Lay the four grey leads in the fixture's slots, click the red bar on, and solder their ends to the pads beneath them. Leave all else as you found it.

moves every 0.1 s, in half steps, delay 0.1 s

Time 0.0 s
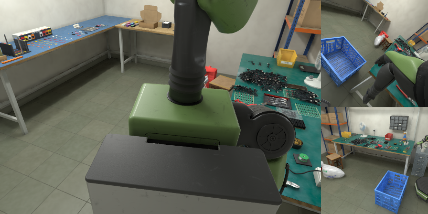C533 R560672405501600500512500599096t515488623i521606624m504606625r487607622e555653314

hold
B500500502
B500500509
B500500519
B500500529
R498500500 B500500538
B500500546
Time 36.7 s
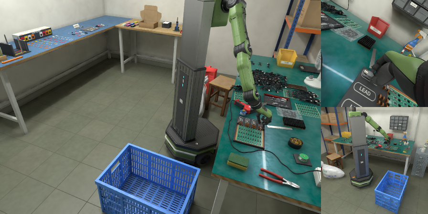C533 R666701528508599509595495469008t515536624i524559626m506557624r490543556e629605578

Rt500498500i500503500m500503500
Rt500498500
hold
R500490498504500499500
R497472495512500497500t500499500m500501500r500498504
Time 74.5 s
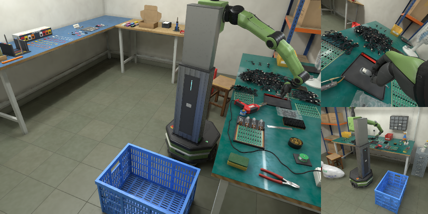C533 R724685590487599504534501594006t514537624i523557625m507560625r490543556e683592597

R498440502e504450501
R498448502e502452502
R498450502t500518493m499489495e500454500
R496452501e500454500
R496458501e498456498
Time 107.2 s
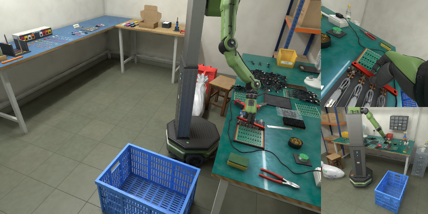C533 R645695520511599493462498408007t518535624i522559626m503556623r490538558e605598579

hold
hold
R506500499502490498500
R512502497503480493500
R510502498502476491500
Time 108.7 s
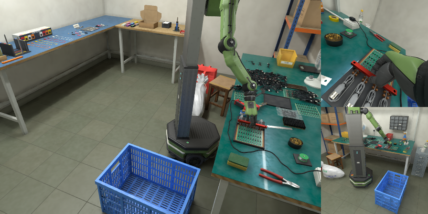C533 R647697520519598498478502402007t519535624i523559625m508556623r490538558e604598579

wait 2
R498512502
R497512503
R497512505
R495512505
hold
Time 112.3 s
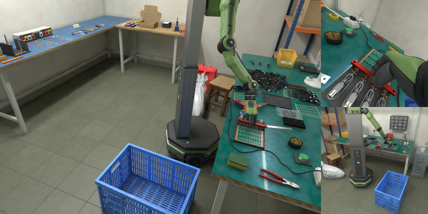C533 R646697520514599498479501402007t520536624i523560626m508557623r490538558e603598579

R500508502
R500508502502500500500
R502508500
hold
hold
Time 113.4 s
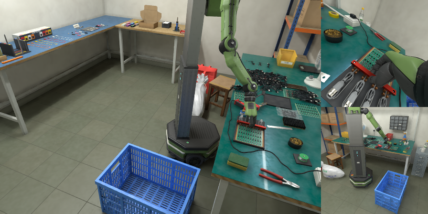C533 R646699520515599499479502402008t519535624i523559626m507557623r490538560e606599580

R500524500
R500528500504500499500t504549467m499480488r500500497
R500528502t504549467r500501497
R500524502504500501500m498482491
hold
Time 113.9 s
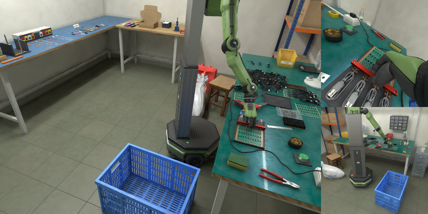C533 R646701520516599500479503402006t519534624i523557624m506554620r490541559e611600581

R499512504502500502500i496476488r500501498
R501504504500500502500
R500498502
R501492504498502502500
R501490504
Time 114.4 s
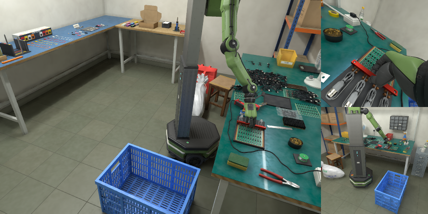C533 R646701520515599500479503402007t520534624i522557625m507555621r490542556e607599580

R501488504498500500500
R501488504m497481489r500501500
hold
hold
Rm498480488
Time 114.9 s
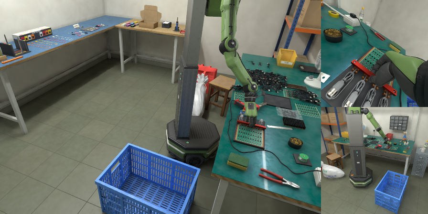C533 R646700520514599499479502402007t520535624i522558625m507555623r490543556e605599580

hold
hold
hold
R498500502
R499504504
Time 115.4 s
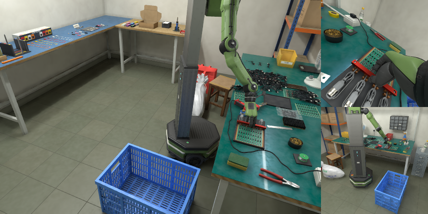C533 R646700520514599499479502402007t519535624i522558625m505555623r490543556e606599580

R499504504500500500500
hold
hold
Rt502540478i498480490m500484491
Rt500515495i500493497m500494497
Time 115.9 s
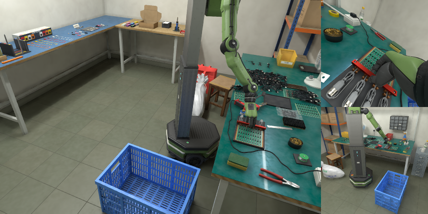C533 R646700520514599499479502402007t519535624i522558625m505555622r490543556e607599580

Rt500499500i499501500m500501500
Rt499498499i498502500m500502500
Rt499498499i499503500m500503500
Rt500497500i499504500m500504500
Rt498495500i500505500m500508501r500498504
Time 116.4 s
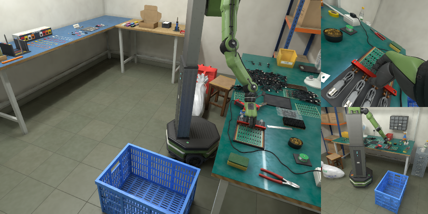C533 R646700520514599499479502402014t519532624i522562625m505559623r490543556e607599580

Rt497497500i501503500m501507502r500499505
R498498500500500498500t497499500i501500500m501503502r500499505
R498488500t498500500i501499500r500499505
R500476500497500495500r500499504
R498460500496500493500r500499503
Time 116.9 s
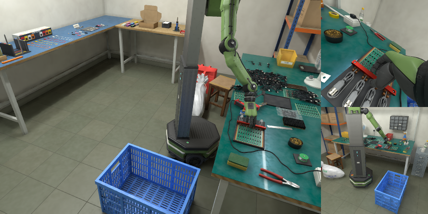C533 R646699520516599499479502402022t516528624i523564625m506565625r490541563e605599580

R496448501494500489500t499501500r500499502
R497448503495500489500
R499458504496500491500
R501476504
hold
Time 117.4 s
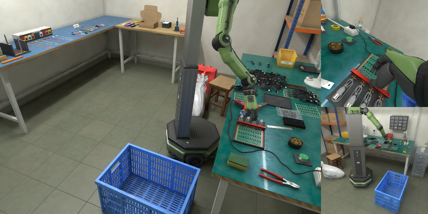C533 R646687520524597495479500402021t515529624i524564625m506565625r490540566e592591573

hold
hold
hold
B500500501
B500500508
B500500521
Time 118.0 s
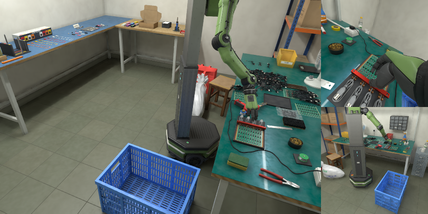C533 R646687520524597495479500402020t515529624i524564625m506565625r490540566e592590573

B500500538
R502498502 B500500552
R505498503500498500500 B500500563
B500500569
B500500574
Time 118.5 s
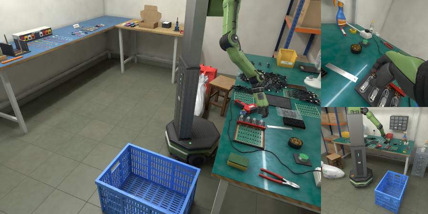C533 R668686530524597498494500400020t515529624i524564625m506565625r490540566e606590574

B500500574
B500500572
B500500565
R500500500 B500500555
B500500543
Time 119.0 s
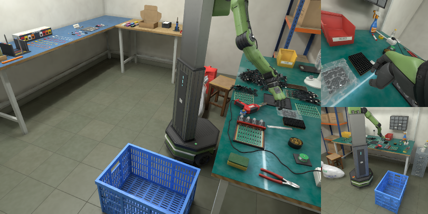C533 R702687555524597505520500402020t515529624i524564625m506565625r490540566e631590581

R498500498 B500500528
B500500512
R495500497500502500500
hold
hold
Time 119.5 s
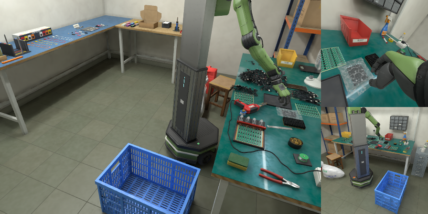C533 R712687566523597507529500404020t515529624i524564625m506565625r490540566e639590585

hold
hold
R491504504502488502500t500491500i500508500m500508500
R481508508506476501500t500483500i500517500m500517500
R470510511509464502500t500477500i500523500m500523500
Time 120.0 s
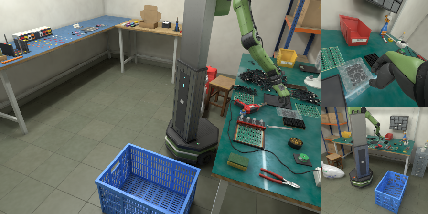C533 R711687566523597508531501405024t515527624i524566625m506567625r490540566e638590585

R461510517509454504500t500482500i500518500m500518500
R451510519510448506500
R447508522507446505500m500503500
R447504520505446505500
R447500520505444503500
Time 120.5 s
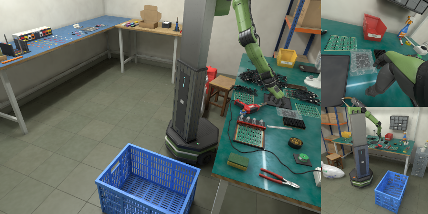C533 R700690570512597523566509425072t515503624i524590625m506591625r490540566e631585579

R443500521503444503500
R441500519498446502500
R441498519496446501500
R442496517496446499500
R442496515493446497500
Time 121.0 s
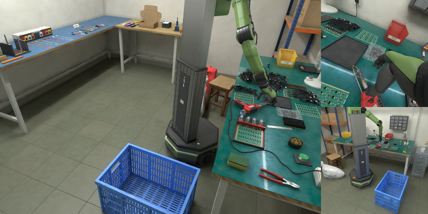C533 R685690575497597525593511466073t515503624i524591625m506591625r490540566e625580575

R441496513491448496500
R443496512489448496500
R443496512487448495500
R445496510486448493500
R445496510488448490500
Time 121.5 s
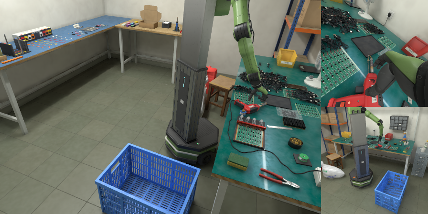C533 R670689578491599513599507513073t515503624i524591625m506591625r490540566e619576573

R446496508487450488500
R448494505487452488500
R460494505488464492500
R472496502492476493500
R488496501497488497500
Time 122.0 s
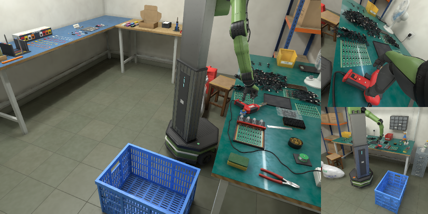C533 R658689580498600498585503552073t515503624i524591625m506591625r490540566e613573572

R496498501
hold
hold
hold
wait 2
R500522500493500495500
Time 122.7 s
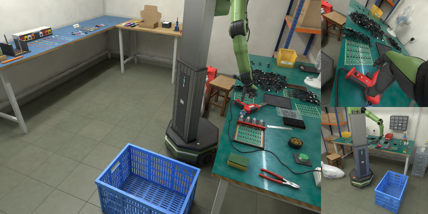C533 R656688580499600497583502556073t515503624i524591625m506591625r490540566e612573572

R502546500488502490500
R500554502490502490500
R498548502492502492500
R498540500492502493500
R500530500495500495500
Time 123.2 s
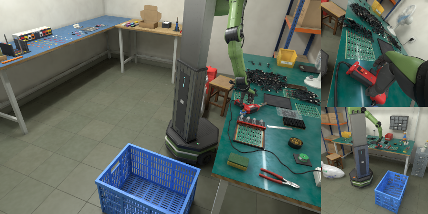C533 R656699580506599489583501555073t515503624i524591625m506591625r490540566e610583580

R502516500
hold
R500500500
hold
R500500500500500500500t500505500i500496500m500496500
Rt500506500i500495500m500495500
R502500498t500506500i500495500m500495500
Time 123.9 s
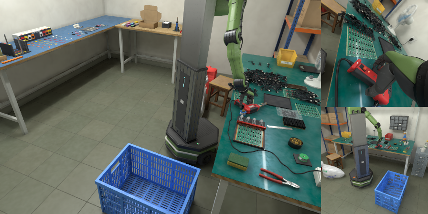C533 R656702579508599487583500555071t515504624i524590625m506590625r490540566e611587583

Rt500505500i500501500m500495500
R499500496t500505500i500501500m500501500
R499500496t500504500m500501500
Rt500504500
R502502498t500504500
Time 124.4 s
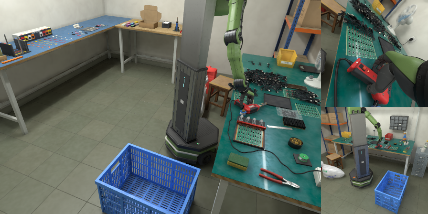C533 R657702579508599487583500555061t515512624i524589625m506588625r490540566e611587584

hold
Rt500499500
R500500500500500500500t501521496i499488500m500488498r500501499
Rt504544485i498475498m500477495r500500497
Rt507558471i498467494m499469490
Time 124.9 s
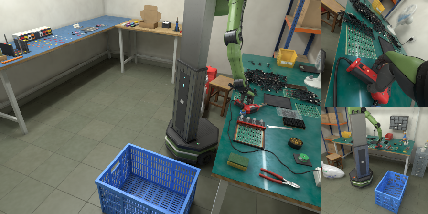C533 R657702579509599487584500555056t515516624i524587625m506586625r490540566e611588584

Rt506551473i498471494m499474492r500500497
Rt506552470i498465490m499469489r500500497
Rm499468489r500500497
Rt506552469r500500497
Rt506553468i496467491m498470489r500501497
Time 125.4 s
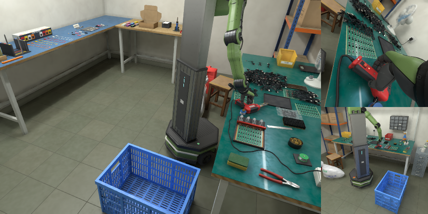C533 R657702579509599487584500555041t516524624i525581625m507580624r490540561e611588584

hold
hold
Rr500501498
R500494500500500502500
R502476498505500503500
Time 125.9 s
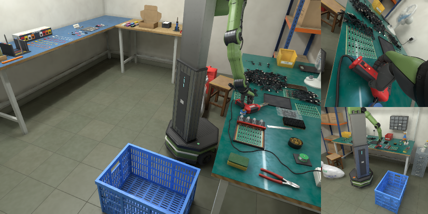C533 R657702579509599487584500555041t515524624i523581625m506580624r490541557e611588584

R501458496508500507500r499501499
R498446492510500510500
R500440498513498512500
R515438511514496509500
R536442525512496508500
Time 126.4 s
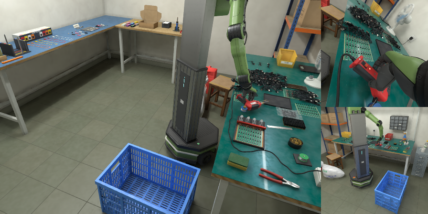C533 R656692578502600494583502555041t515524624i523581625m506580624r489543555e612576575

R561454538498496509500
R573464541481500508500
R561472538471508508500
R539478526465516510500
R512480518463524508500
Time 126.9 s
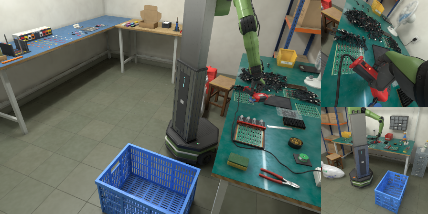C533 R670680586493599488583513555041t515524624i523581625m506580624r489543555e624564567

R492480508463528508500
R478478494461532509500
R469478478461532509500
R457482464461530510500
R441484456460528513500
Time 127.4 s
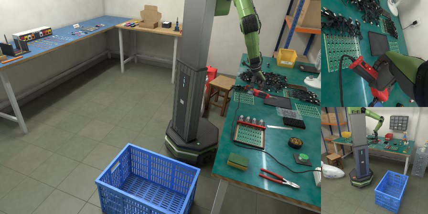C533 R667675585478589460591534525041t515524624i523581625m506580624r489543555e624564567

R424486459463530516500
R411490466467532517500
R406492465469530519500
R408494463471528519500
R409496457472526521500
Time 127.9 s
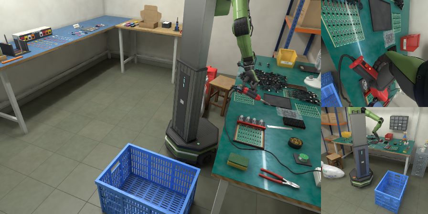C533 R647671574453569445586549488041t515525624i523581625m506580624r489543555e614569570

R410500454474522520500
R411506458478520519500
R408510461481520518500
R406512463483518518500
R408510461486516519500
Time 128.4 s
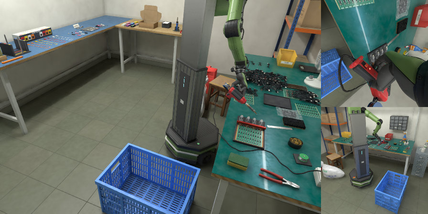C533 R622672563431547444572557460041t515525624i523581625m506580624r489543555e604573575

R416510461486514519500
R434512467489510515500
R470524486495508507500
R500530502500504500500
R511520506
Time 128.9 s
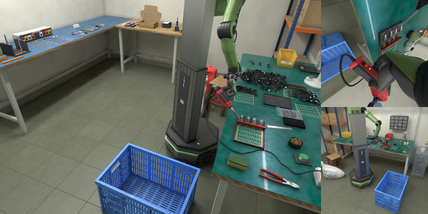C533 R603675555420532449558561447041t515525624i523581625m506580624r489543555e598577580

hold
hold
hold
hold
Rt507553469m499470490r501495503
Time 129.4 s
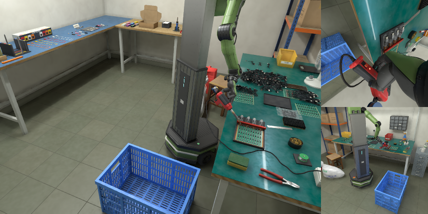C533 R604678555420532450558562447041t515525624i523581625m506580624r489543555e599579581

R500498502498500500500
hold
hold
R500498500
hold
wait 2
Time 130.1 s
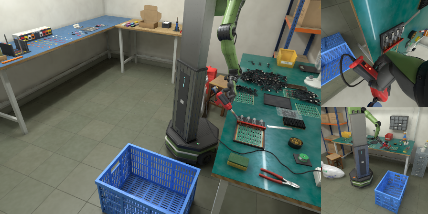C533 R604678555420532450558561446041t515525624i523581625m505580625r490538558e599579581

hold
R503512505500502502500
R504524509502502502500
R504526507
R502518502
R502514500500502500500
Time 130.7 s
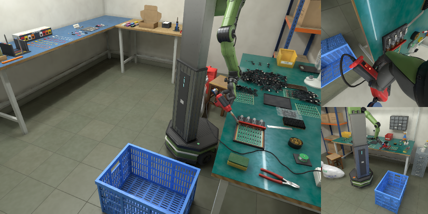C533 R605682556419532452557563447041t515525624i523581625m505580625r490538558e600583584

R502510502
R502504502500500500500
R500500500
hold
hold
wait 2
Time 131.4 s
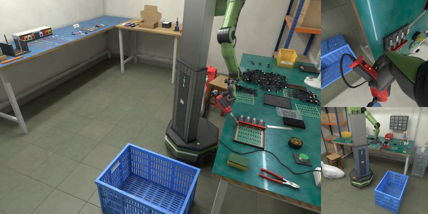C533 R605684556419533452557563447041t515525624i522581625m505580625r490538558e600585585

hold
hold
hold
hold
hold
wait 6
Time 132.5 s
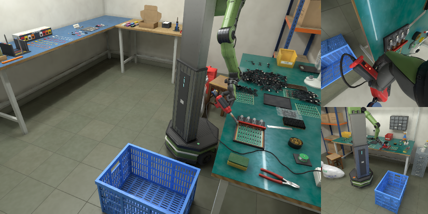C533 R605684556419533452557563447041t515525624i522581625m505580625r490538558e600585585

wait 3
R496478501498498500500
R492458502496498501500
R497444503496496499500
R510444508499494494500
R542462522506490489500
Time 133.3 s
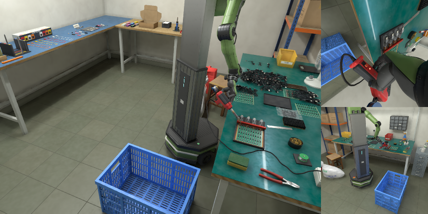C533 R605676556420533450559561447041t515525624i522581625m505580625r490538558e599579581

R575484535513488483500
R595494541516484480500
R599494540516482480500
R597494540519480482500
R595496541522478481500
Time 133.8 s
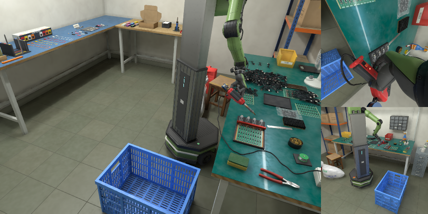C533 R626673565434551445574556463041t515525624i522581625m505580625r490538558e604573575

R593498541524478478500
R593500543526476480500
R594502539529472481500
R595504530529470481500
R588506530531468483500
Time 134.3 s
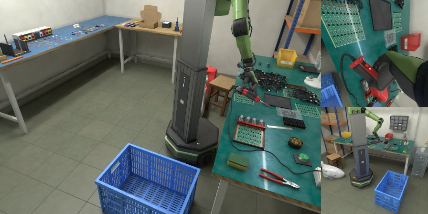C533 R652674575458574448589546495041t515524624i522581625m505580625r490538558e614569570

R578508536535468484500
R558514539538470486500
R540518534540472487500
R527518519539470490500
R515516505537468490500
